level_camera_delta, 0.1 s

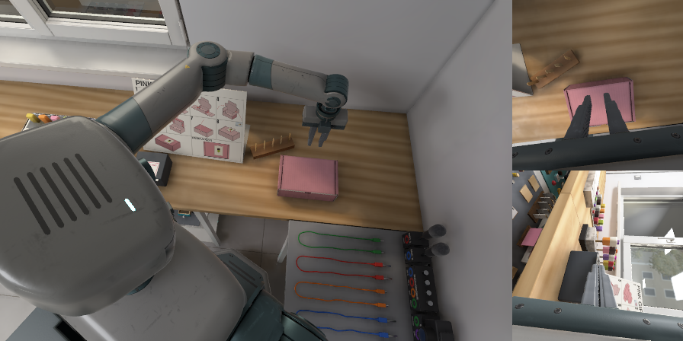R -413 975 404, -57 12 81, 2 -99 16, 0. L 205 863 519, -1 100 0, 99 1 -11, 26. Base. Camera 1056, 0 90 43, 100 0 0

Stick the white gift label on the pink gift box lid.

R500491498503500499499 L500500500 B500500500
